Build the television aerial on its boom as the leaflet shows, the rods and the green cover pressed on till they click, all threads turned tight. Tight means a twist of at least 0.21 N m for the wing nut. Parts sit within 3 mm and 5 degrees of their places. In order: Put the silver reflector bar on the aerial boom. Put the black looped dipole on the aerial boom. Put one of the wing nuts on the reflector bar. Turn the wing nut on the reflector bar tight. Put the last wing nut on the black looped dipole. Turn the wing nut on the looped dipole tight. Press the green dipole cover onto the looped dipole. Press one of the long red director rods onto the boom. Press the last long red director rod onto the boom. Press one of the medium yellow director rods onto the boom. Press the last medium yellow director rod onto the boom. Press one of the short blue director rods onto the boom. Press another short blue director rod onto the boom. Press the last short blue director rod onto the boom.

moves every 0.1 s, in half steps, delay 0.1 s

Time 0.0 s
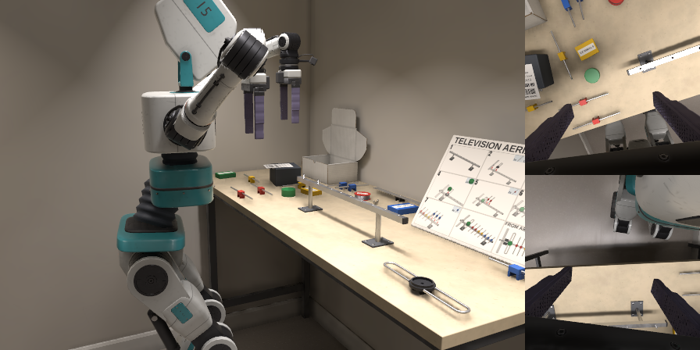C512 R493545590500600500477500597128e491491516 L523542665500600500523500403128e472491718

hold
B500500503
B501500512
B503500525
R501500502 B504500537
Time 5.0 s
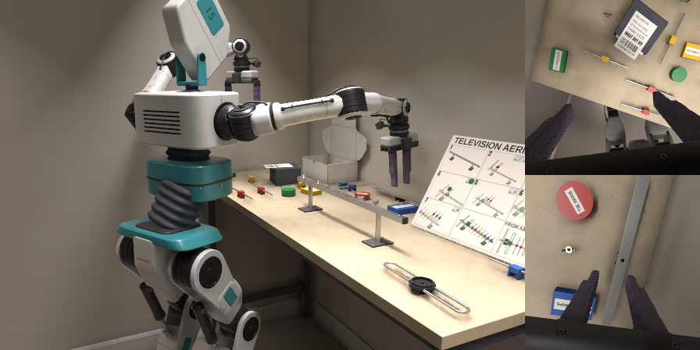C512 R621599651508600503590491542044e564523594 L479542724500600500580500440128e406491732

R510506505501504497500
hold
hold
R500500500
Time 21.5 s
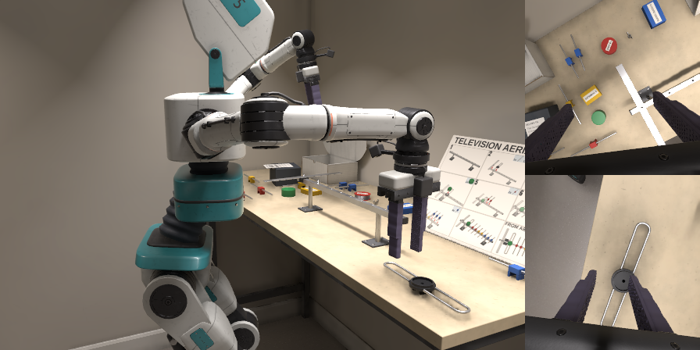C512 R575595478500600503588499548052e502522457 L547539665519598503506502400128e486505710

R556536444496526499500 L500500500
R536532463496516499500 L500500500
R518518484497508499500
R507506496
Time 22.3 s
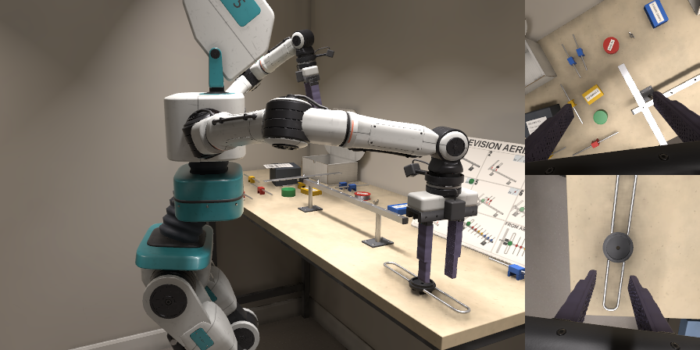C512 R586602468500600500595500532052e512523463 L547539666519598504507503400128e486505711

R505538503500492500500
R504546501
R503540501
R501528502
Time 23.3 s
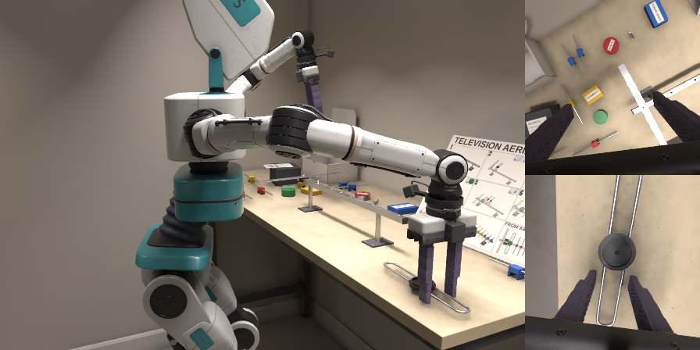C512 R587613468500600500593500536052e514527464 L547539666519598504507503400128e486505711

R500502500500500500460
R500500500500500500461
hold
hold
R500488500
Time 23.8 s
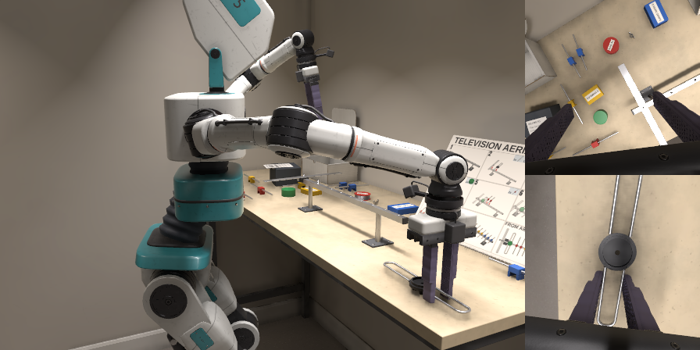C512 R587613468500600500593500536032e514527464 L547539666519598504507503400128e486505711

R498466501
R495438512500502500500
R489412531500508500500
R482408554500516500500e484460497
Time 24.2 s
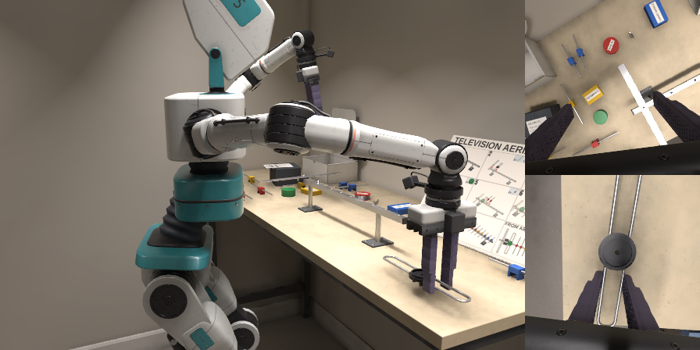C512 R587606469500600500594500535033e513525463 L547539666519598504507503400128e486505711

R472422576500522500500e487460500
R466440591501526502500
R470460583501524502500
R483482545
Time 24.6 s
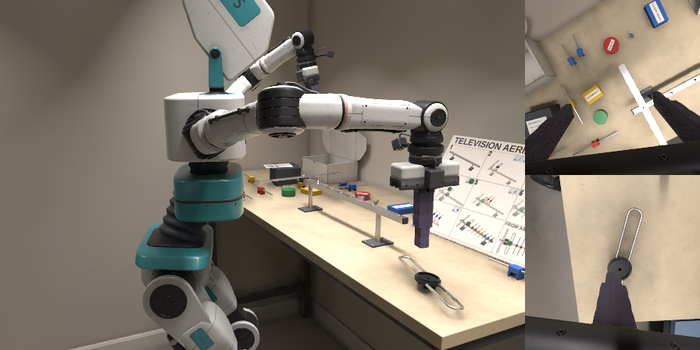C512 R581589485501600499598499520000e509517462 L547539666519598504507503400128e486505711

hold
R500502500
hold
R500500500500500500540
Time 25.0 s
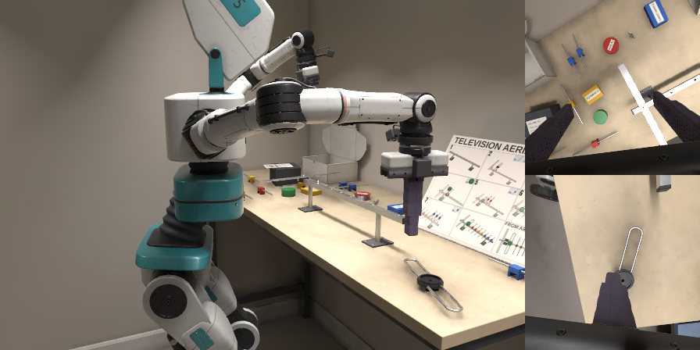C512 R579587490501600499599500515000e509516463 L547539665519598504507503400128e486505711

R503504491500502500540
R510512478500502500540
R519524462500504500540
R526534445500508500524
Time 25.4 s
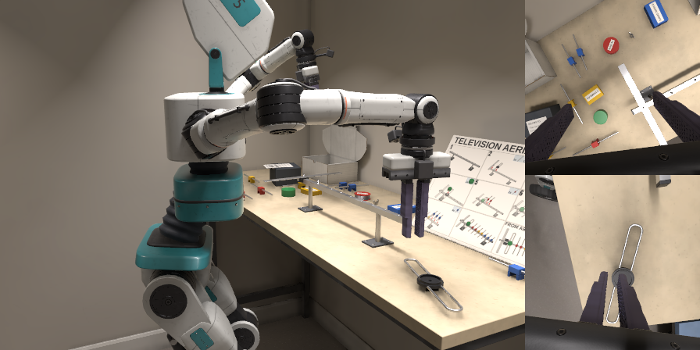C512 R580588488501600500599500514027e509517463 L547539666519598504507503400128e486505711

R530542438500508500500
R530548438500508500500
R526544450500506500500
R518536465499504498500
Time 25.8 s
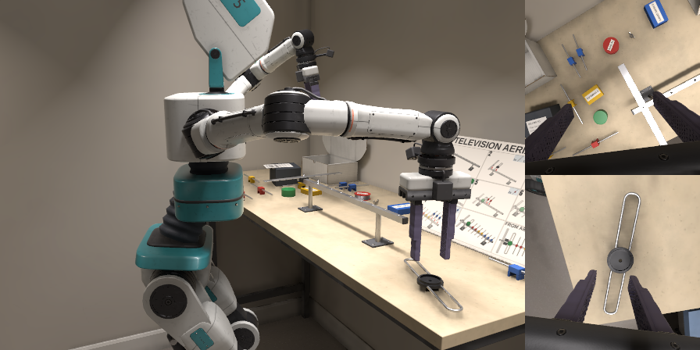C512 R586597476500600500600500508051e512521464 L547539666519598504507503400128e486505711

R509522482499502498500
hold
hold
R500500500
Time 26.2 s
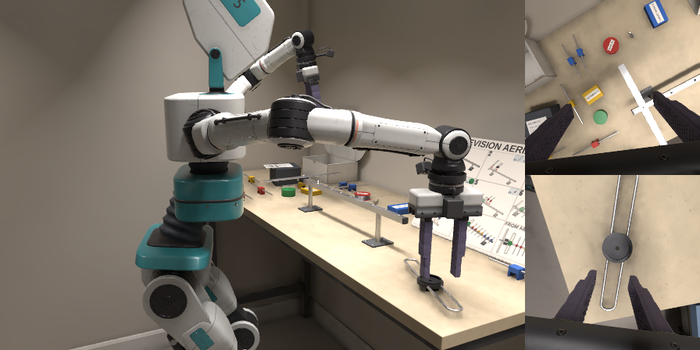C512 R588602471500600500600500506051e514523465 L547539666519598504507503400128e486505711

hold
R502508499
R502518499
R503532501
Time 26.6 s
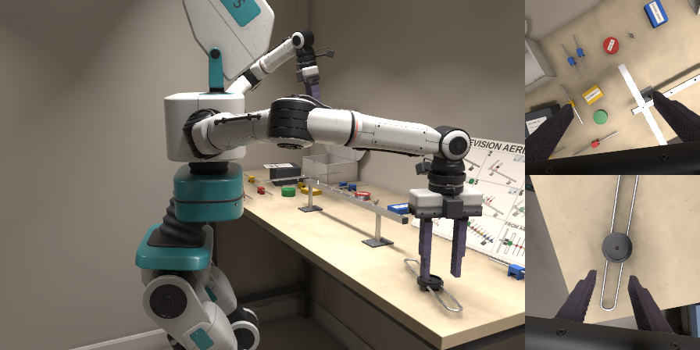C512 R588602471500600500600500506051e514524465 L547539666519598504507503400128e486505711

R502544499498498501500
R502544499
R502534499500500500500
R500520500
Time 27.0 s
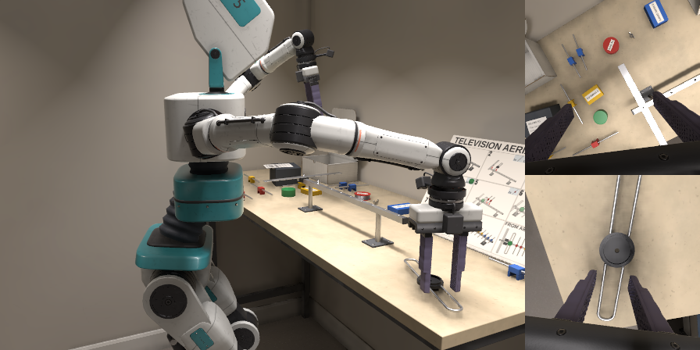C512 R589611471500600499600501507051e516527466 L547539666519598504507503400128e486505711

hold
hold
R500500500500500500460
R500500500500500500460
R500500500500500500460
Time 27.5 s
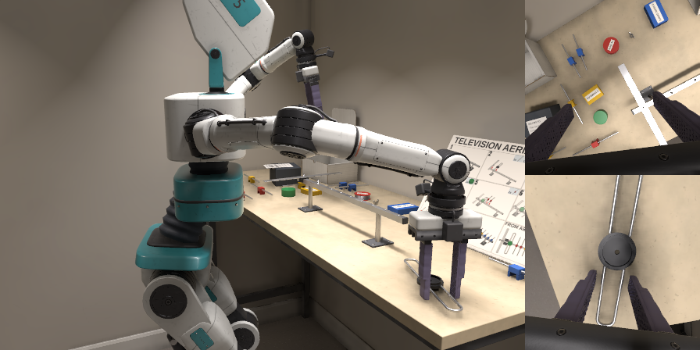C512 R589613471500600500600500507051e516528466 L547539666519598504507503400128e486505711

hold
R500500500500500500460
R500500500500500500490
R500500500500500500490
R500486500500500500490e498488501
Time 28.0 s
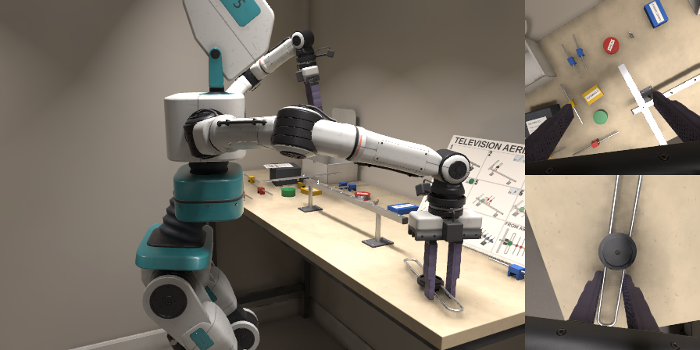C512 R589613471500600500600500507032e516528466 L547539666519598504507503400128e486505711

R500462500e496476501
R498430507e491474497
R495402516500504500500e486466496
R488394533500510500500e485456499
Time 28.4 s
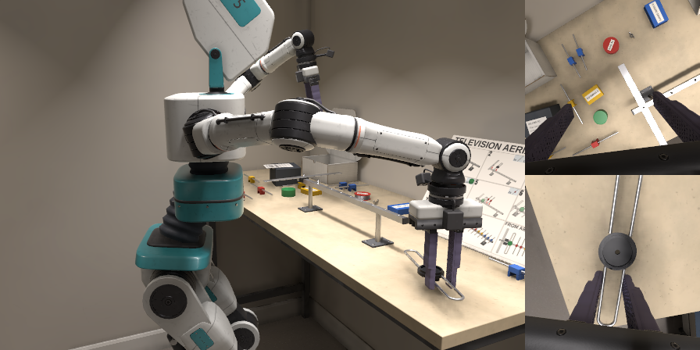C512 R589605471500600500600500507032e515524465 L547539666519598504507503400128e486505711

R476406556501514502500
R469434579501518502500
R463464600501522502500
R458484610501526502500
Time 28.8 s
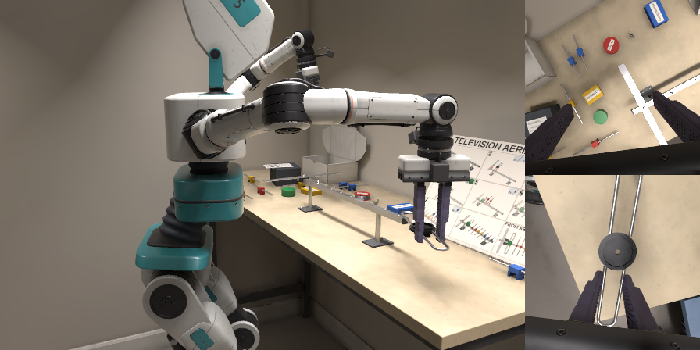C512 R584586483500600499600500497032e511516465 L547539666519598504507503400128e486505711

R457492613503526501500
R457494613503526501500e509478516
R457496615503526501500e516474524
R457496615503526501500e522474531
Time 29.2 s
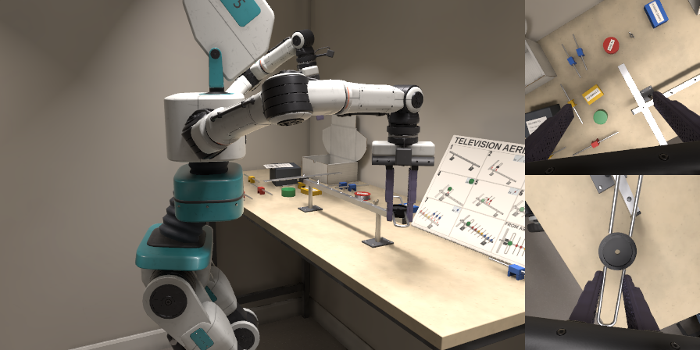C512 R575583507500600499597500477032e512512467 L547539666519598504507503400128e486505711

R459494612502526499500e524474534
R459494612502528499500e529472543
R457494613503528501500e532470553
R457494613503526501500e532468561
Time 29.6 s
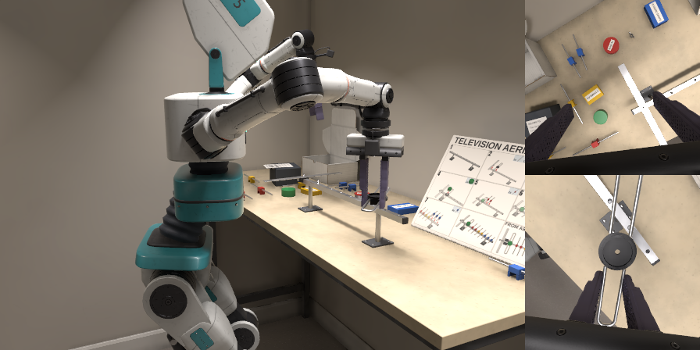C512 R566582531500600499591499458032e518505475 L547539666519598504507503400128e486505711

R459494612502526499500e532468567
R459494612502526499500e530470574
R457494613503526501500e526470582
R457494613503526501500
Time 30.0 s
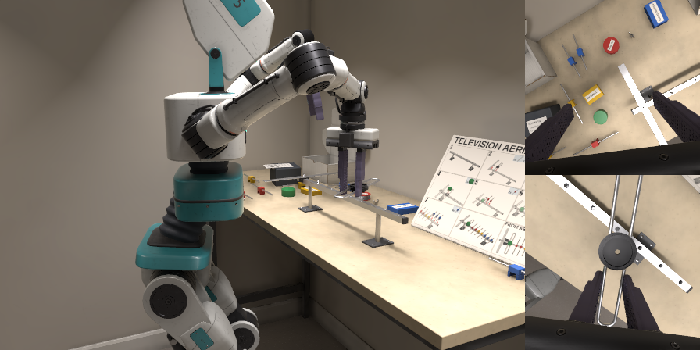C512 R557581556500600499581499441032e525498490 L547539666519598504507503400128e486505711

R459492612502526499500
R458494610502528499500
R459494612502528499500
R459494612502526499500
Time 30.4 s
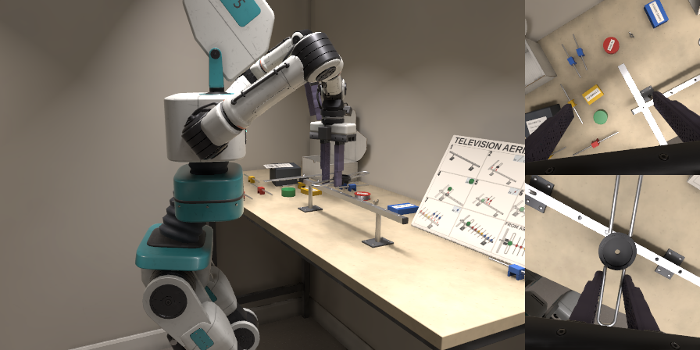C512 R548579580500600499567499426032e529492511 L547539666519598504507503400128e486505711

R459494612502526499500e491484604
R458498610502526499500
R458504610502526499500
R467520586502520499500
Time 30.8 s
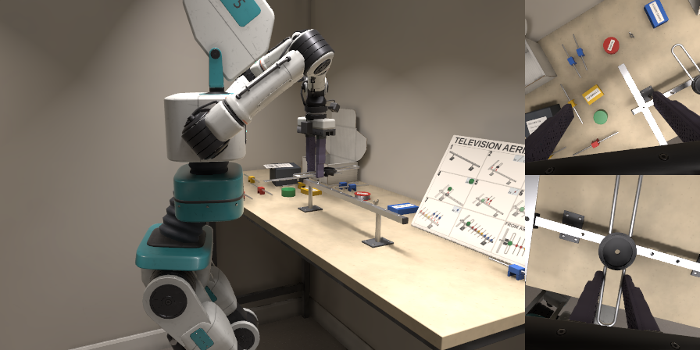C512 R538578605500600499551499414032e528490534 L547539666519598504507503400128e486505711

R479534553502512499500
R493532523
hold
R500502500
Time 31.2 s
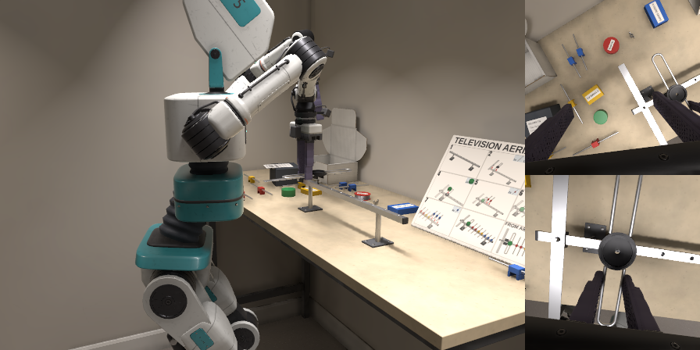C512 R533584618500600499541499409032e527493548 L547539666519598504507503400128e486505711

hold
hold
R502502499
R502508499500502500500
R503512501
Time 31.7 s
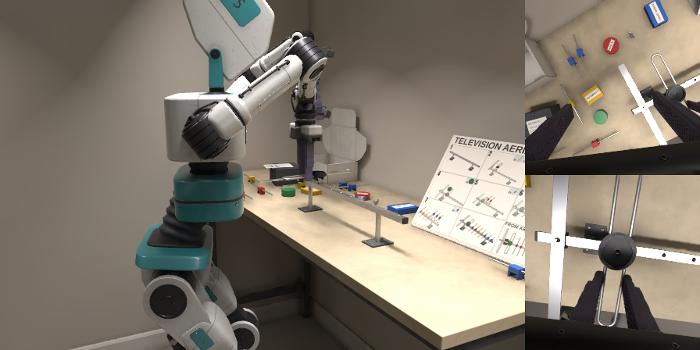C512 R533585618500600500542500409032e527493547 L547539666519598504507503400128e486505711

R500512500
R500510500
R500510500
R500512500
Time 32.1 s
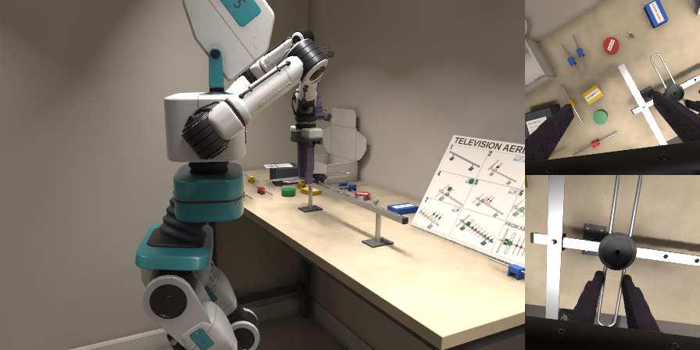C512 R534587618500600500541500409032e527494548 L547539666519598504507503400128e486505711

R500512500
R500510500
R500510500
R500512500
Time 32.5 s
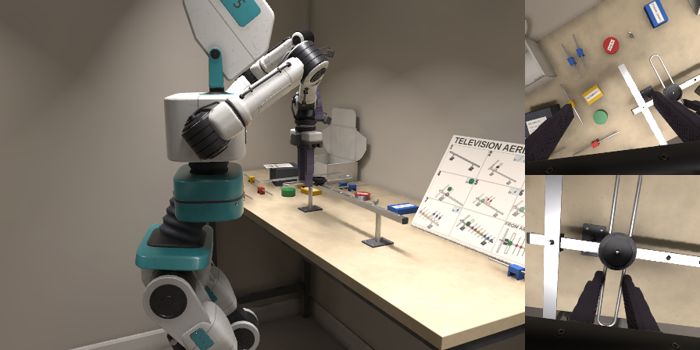C512 R533590618500600500541500409032e528495549 L547539666519598504507503400128e486505711

R500512500
R500508500
hold
R500504500500500500500
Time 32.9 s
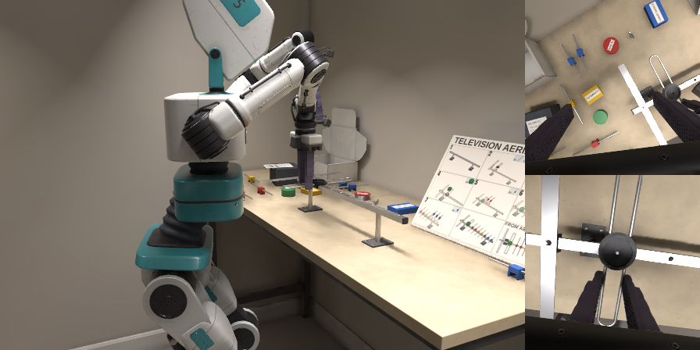C512 R533591618501600500541500409032e528495549 L547539666519598504507503400128e486505711

hold
hold
R500500500500500500500
hold
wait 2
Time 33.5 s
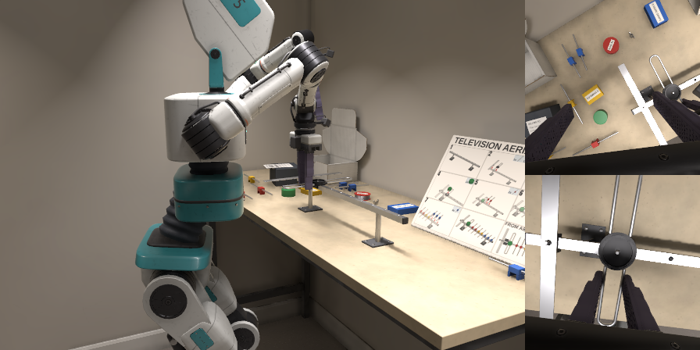C512 R533592618501600500541500409032e528495549 L547539666519598504507503400128e486505711

R500500500500500500514 L500500500500500500460
L500500500500500500460
L500500500500500500460
L500500500500500500460
L500500500500500500460
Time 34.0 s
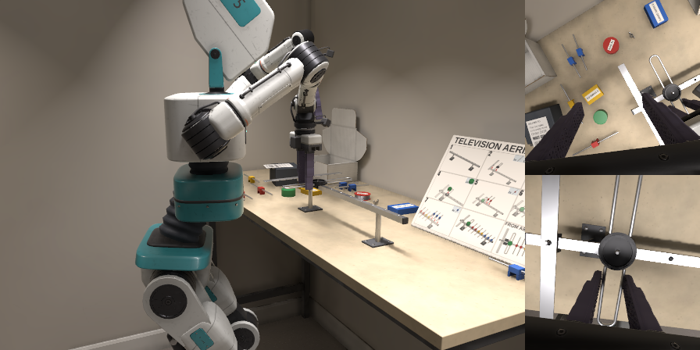C512 R533592618501600500541500409045e528495549 L547539666519598504507503400088e486505711

L500500500500500500460
L500500500500500500460
L500500500500500500466
hold
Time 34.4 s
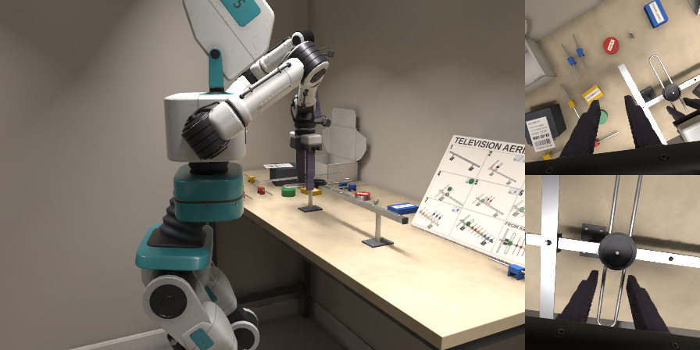C512 R533592618501600500541500409046e528495549 L547539666519598504507503400029e486505711

hold
R500492500 L506506498500498500500
R501472497501500502500 L517520494499494503500
R505454484 L534538487497488503500
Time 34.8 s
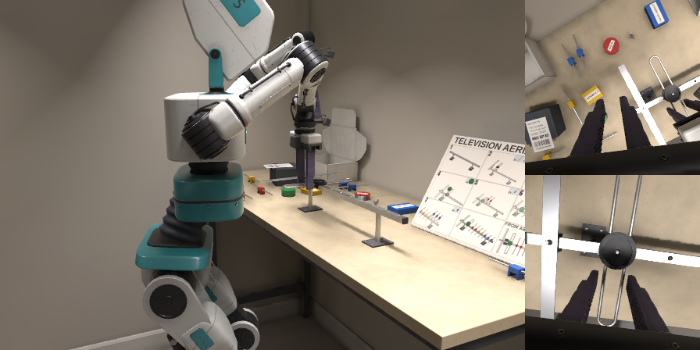C512 R533590618501600500541500409046e528495549 L548540665519598504508503400024e486505711

R510442453 L553560481495482504500
R515446424 L564574477496478506500
R522466400 L569580473496476506500
R524484387 L571580473496476506500e555508470
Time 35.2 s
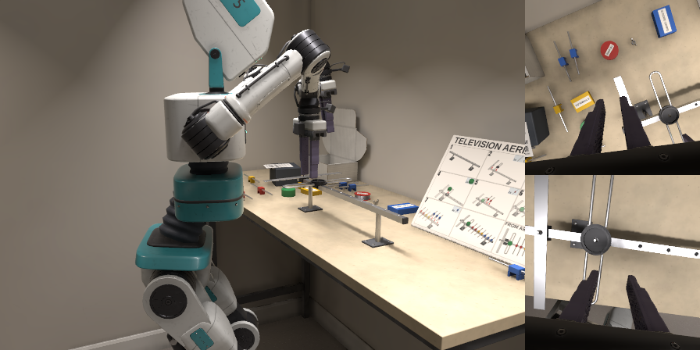C512 R536579606501600501541501409046e527489537 L559554661514599504522500402024e494507707

R524492385 L572580475494476506500e556510465
R524492385 L570578475496476506500
R526492384496500501500 L570578475496476506500
R524492385e474506401 L570578475495476504500
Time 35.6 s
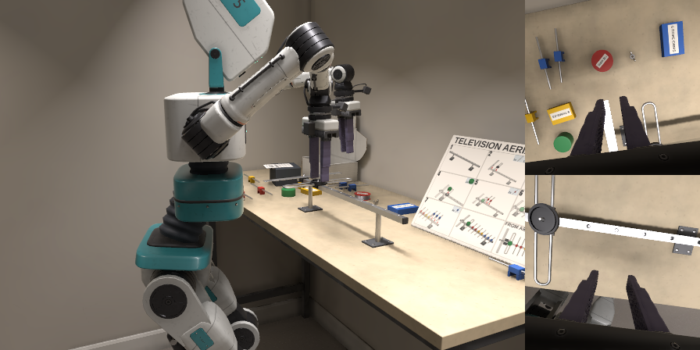C512 R541577581501600501541501409046e526487513 L575571656507600502539499408024e507509699

R524494385e469512403 L570580477497476503500
R524492385e464518402 L570580475497476505500
R526492384e460524408 L567580474497478505500
R526492384e457528413 L560576478499480504500
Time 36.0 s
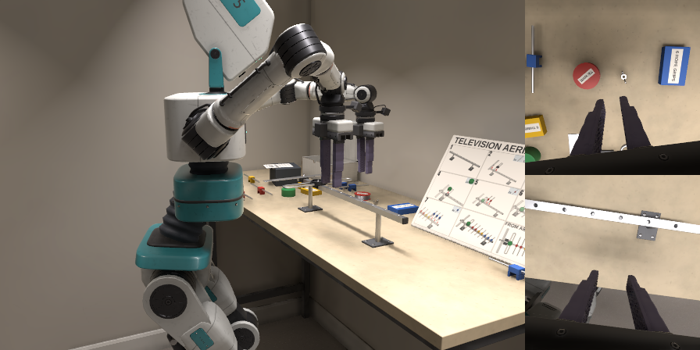C512 R546575556500600501541501409046e519490490 L590589650502600500555499417024e521517688

R524492385e455532420 L542562486499486503500
R526492384498500501500e453536427 L525542492499492498500
R526492384e456544434 L510520497499496498500
R522492394e465552444
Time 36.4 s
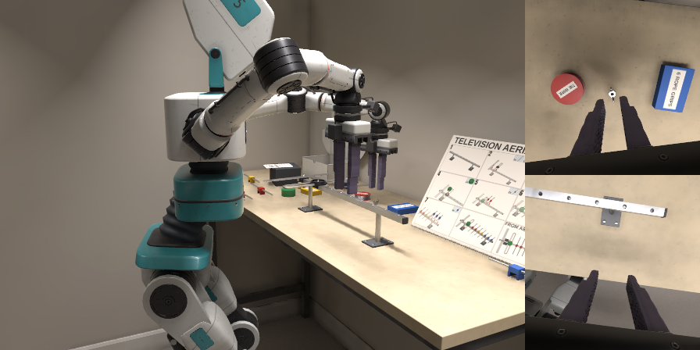C512 R552573531500600501541501409046e509498472 L597601647499600500563500422024e529525677

R517494417 L502498499
R512496446
R507498475
hold
